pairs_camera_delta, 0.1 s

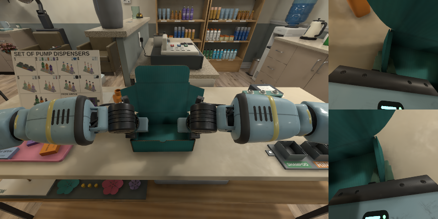R 102 84 541, -1 28 96, 100 0 1, 9. L -114 82 543, 0 27 96, 100 -1 1, 9. Base. Camera 1225, 0 -78 -62

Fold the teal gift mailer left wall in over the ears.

R: position x=+1 y=-1 z=+1 rotation rx=+1.3 ry=+0.3 rz=-0.4 grip=+17 | L: position x=-3 y=-2 z=-1 rotation rx=+1.3 ry=+0.4 rz=+0.3 grip=+17
